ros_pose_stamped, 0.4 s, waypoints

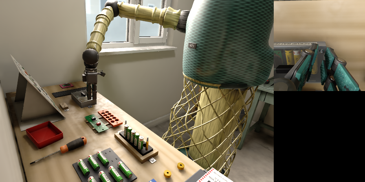R 699 -221 58, 1 -1 -100, 7 100 -1, 18. Base. Camera 872 729 484, -41 -83 -38, -91 42 6
pose: {position: {x: 0.6986, y: -0.2210, z: 0.0581}, orientation: {x: 0.033, y: 0.999, z: -0.003, w: 0.007}}
gripper: {position: 0.0176}
base: {forward: 0.0000, left: 0.0000, turn_left: 0.000}

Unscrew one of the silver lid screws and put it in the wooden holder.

pose: {position: {x: 0.6929, y: -0.2315, z: 0.0576}, orientation: {x: 0.430, y: 0.903, z: -0.001, w: 0.008}}
